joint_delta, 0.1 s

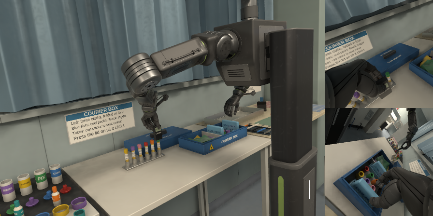R joints 27 83 -65 115 107 -36 -86, 342 -290 127, 18 -1 -98, 0 100 -1, 32, tips 13 17 105, 18 62 105, 4 62 105, -11 62 102, -23 63 92. L joints 15 81 -47 125 51 -29 52, 403 245 179, -6 -38 -93, -99 16 0, 11, tips 13 -27 104, 18 -51 105, 4 -50 105, -10 -50 102, -23 -47 92. Torso joints 853. Base. Camera -464 921 473, 76 -63 -19, -65 -75 -10

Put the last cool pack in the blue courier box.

R496533503511529515518501t500500500i500500500m500500500r500500500l500500500 L512394510536393377575489t501483494i499511496m500504499r500503499l500500500 B500500500
